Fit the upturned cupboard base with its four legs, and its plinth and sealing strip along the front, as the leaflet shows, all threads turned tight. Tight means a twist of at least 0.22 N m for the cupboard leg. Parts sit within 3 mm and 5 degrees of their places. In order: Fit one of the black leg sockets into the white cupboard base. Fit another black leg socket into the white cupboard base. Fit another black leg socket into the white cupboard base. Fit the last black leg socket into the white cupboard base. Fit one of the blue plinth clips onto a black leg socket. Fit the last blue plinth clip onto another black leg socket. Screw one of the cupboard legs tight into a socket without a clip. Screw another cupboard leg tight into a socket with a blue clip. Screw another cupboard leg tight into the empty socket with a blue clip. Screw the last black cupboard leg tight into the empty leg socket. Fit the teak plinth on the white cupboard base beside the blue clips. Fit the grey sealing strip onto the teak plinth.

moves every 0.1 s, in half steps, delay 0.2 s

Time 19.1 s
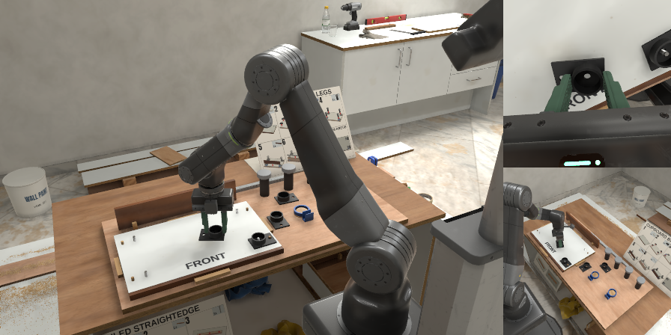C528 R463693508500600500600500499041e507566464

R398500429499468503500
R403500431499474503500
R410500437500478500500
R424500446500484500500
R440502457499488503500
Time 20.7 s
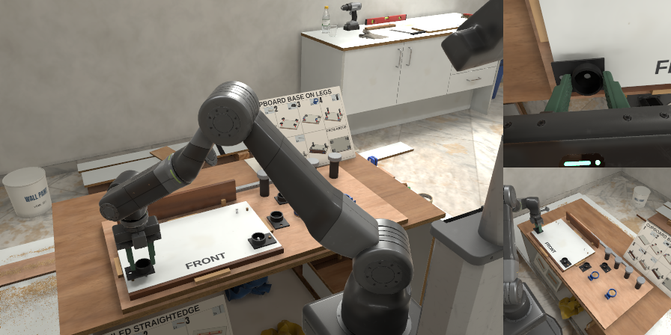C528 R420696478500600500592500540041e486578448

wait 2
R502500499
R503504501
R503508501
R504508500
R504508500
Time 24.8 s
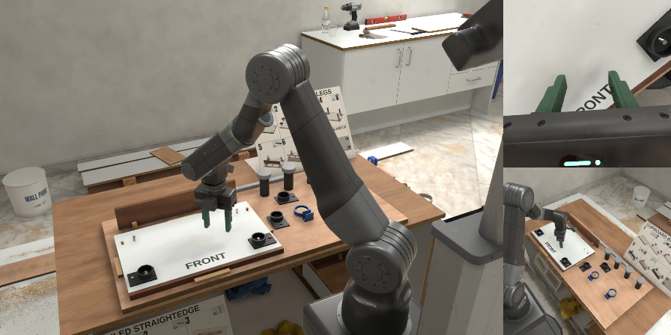C528 R469693515500600500592500462056e510565468

R601500574500558500500
R597504571500556500500
R590506563501552497500
R576506554501542497500
R560508543502530499500
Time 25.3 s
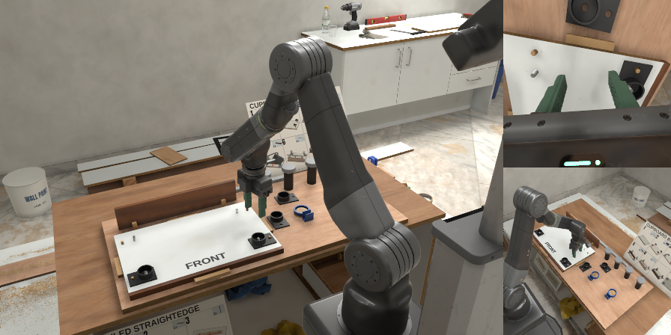C528 R494693533499600500563500422056e522565480

R541514527502518499500
R523518514500508500500
R509512507
hold
R499498498502500499500
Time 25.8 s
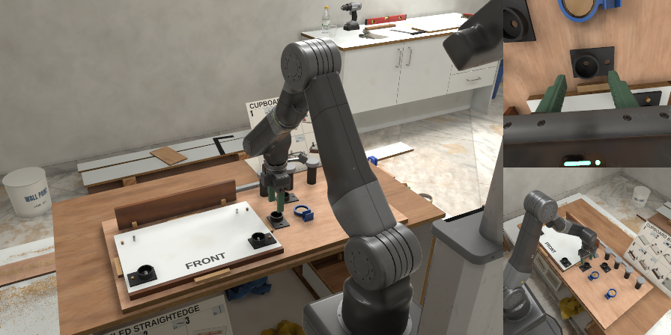C528 R511697545500600500536500407056e527567488

hold
R501498497
hold
hold
R501518497
R501536497
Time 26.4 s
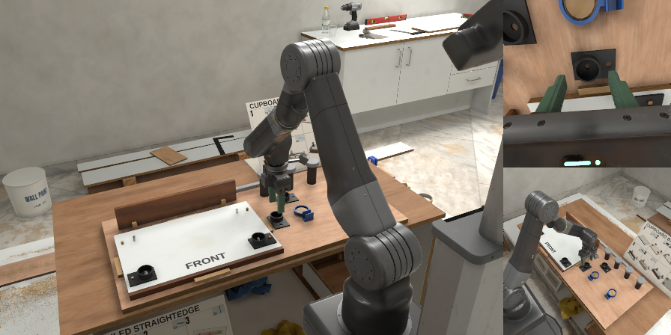C528 R511697546500600500536500407056e527568488

R501542497
R501536497
R501520497
hold
hold
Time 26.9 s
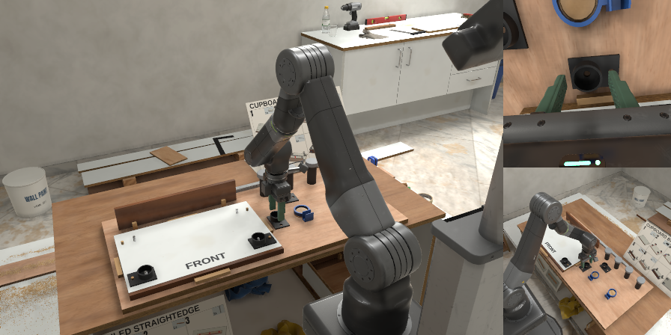C528 R511705546500600500536500407056e525572493

R500498500500500500476
hold
hold
hold
hold
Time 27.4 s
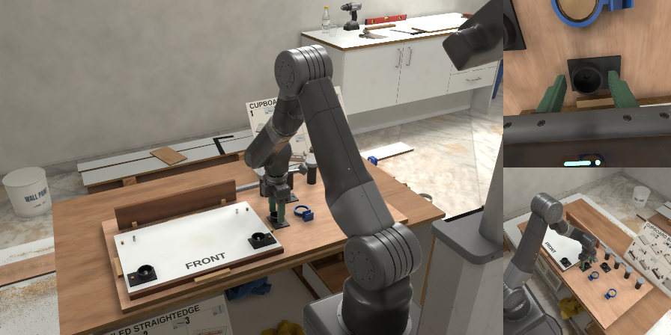C528 R511706546500600500536500407056e524572493

hold
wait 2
R499482498
R494464496500502500500
R470452490500506500500
R441450483500512500500
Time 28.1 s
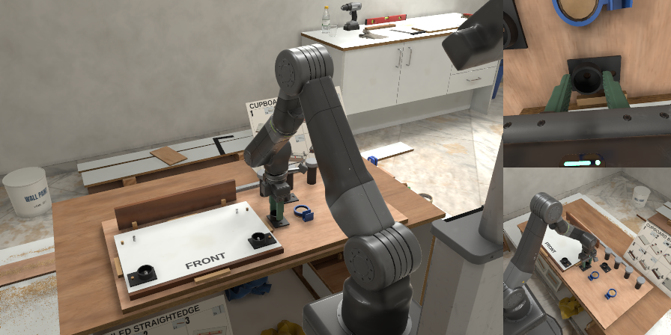C528 R510704546500600500536500407041e525571492

R412458475500522500500
R393472470500532500500
R381482468498544501500
R379490467498552501500
R381496466500556500500
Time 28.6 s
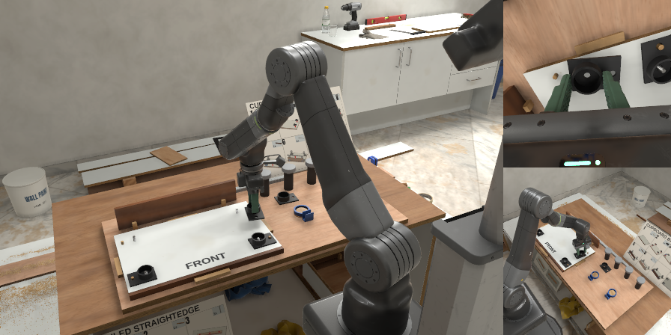C528 R489694540501600500516500401041e519568483

R381498466501556502500
R381498466501558502500
R381498466501558502500
R381498466501558502500
R381498468499556503500
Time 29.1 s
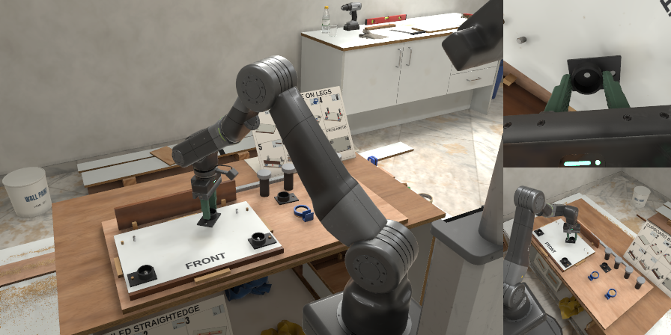C528 R456693531501600500464501407041e504574477

R381498468498556501500
R381500468500556500500
R387500470501554502500
R398500472501548502500
R414500474499536503500
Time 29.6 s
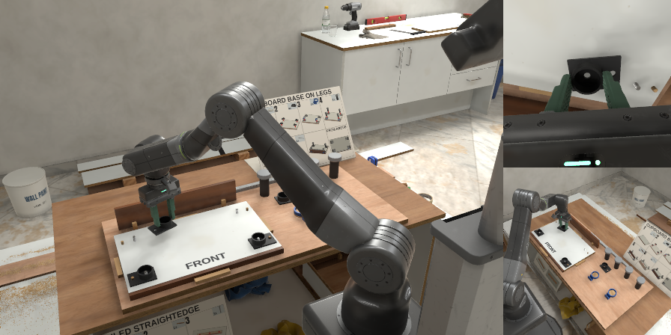C528 R423693522501600500422501437041e487586473

R429502479501526502500
R454508488501514502500
R477512492500506500500
R494508496
hold
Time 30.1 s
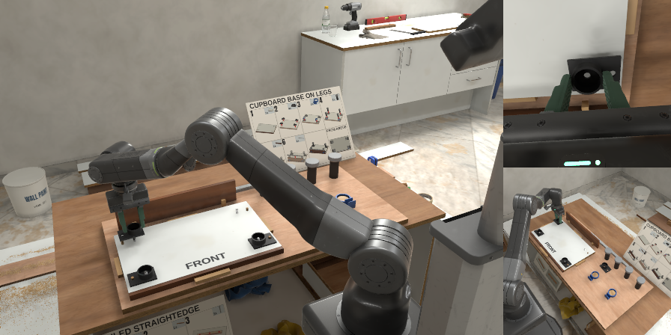C528 R404695517501600500409501459041e475599470

hold
hold
R503498501
R502500499
R502504499
R504506499
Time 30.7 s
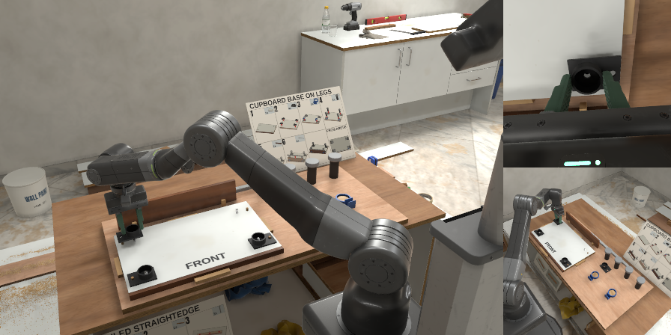C528 R403696517501600500409501460041e474601470

R504508499
R504508499
R502508499
R502506499
R502506499
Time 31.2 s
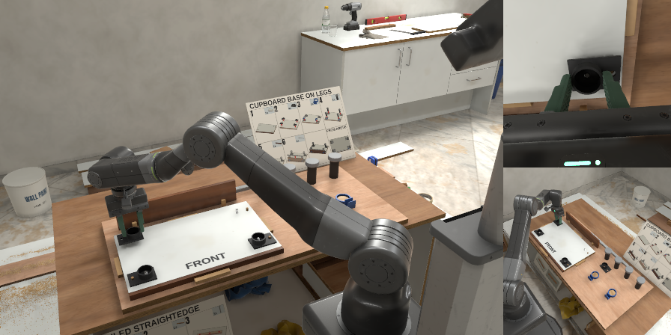C528 R403698517501600500409501460041e474602470

R502508499
R502508499
R502506499
R504506499
R504504499
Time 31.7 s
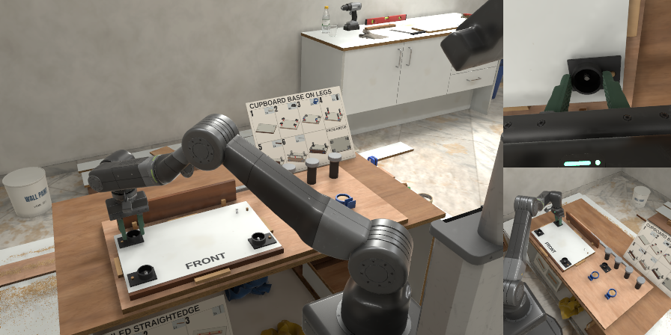C528 R403701517501600500409501460041e473603470

hold
hold
R502500499501500502515
hold
hold
hold
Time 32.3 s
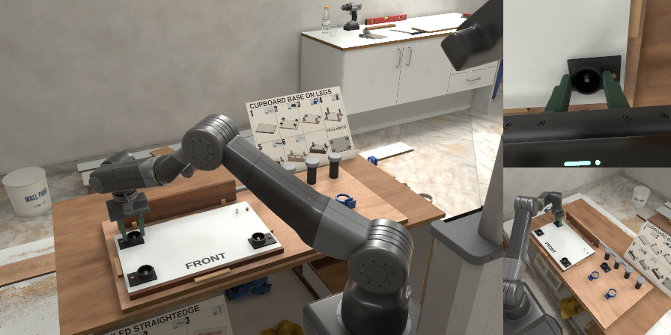C528 R403702517500600500409500459041e473603470

hold
hold
hold
R504480500
R512464504
R537460517
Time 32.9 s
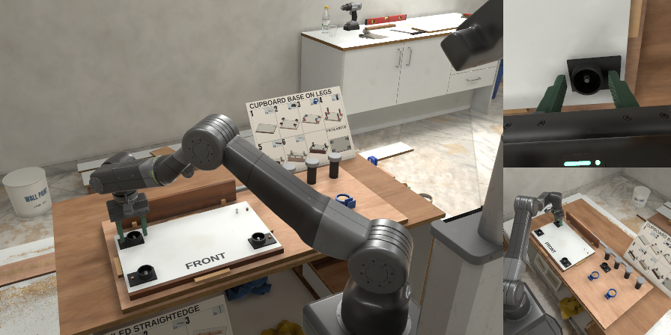C528 R403702517500600500409500459056e473603470

R567468533
R594474546
R609482551
R615490555499502498500
R615494555
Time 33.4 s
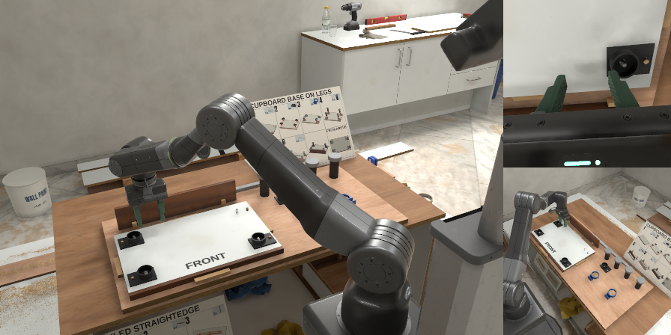C528 R419694525500600500409500459056e482593473

R616496557500504500500
R616496557
R616498557500502500500
R615500555500502500500
R615498555502504499500
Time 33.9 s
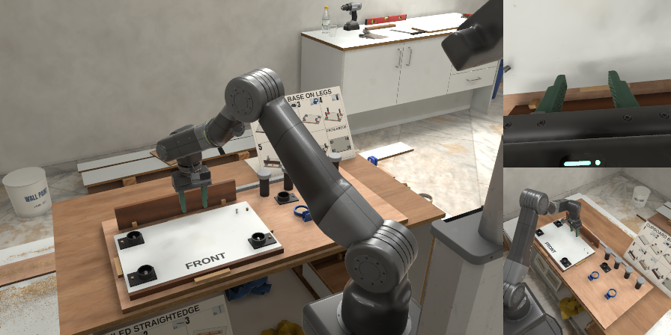C528 R450693541500600500408500462056e497581481

R615498555
R614498558499502498500
R616498557499504498500
R616498557
R614500553502502499500
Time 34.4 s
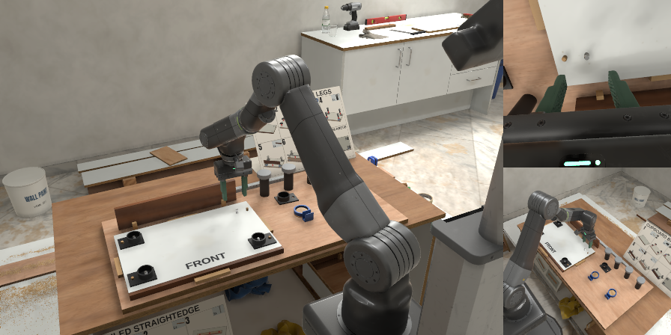C528 R480693556500600499407500464056e512577490

R607502552500502500500
R600504550500502500500
R586508543502502499500
R569510532502502499500
R545514521
